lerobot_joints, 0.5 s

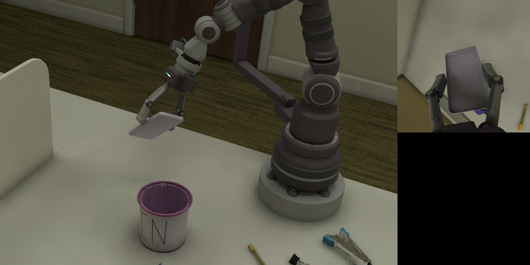R joints 29 9 2 119 -14 28 -117, 283 -82 171, 45 3 -89, -88 -16 -45, 56. Camera 597 838 757, -34 -78 -53, -93 35 8
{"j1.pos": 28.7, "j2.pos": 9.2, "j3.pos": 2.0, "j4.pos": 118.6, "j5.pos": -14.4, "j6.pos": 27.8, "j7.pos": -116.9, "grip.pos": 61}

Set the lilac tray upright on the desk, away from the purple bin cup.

{"j1.pos": 9.0, "j2.pos": 27.4, "j3.pos": 3.7, "j4.pos": 124.3, "j5.pos": 33.4, "j6.pos": -1.1, "j7.pos": -124.3, "grip.pos": 58}
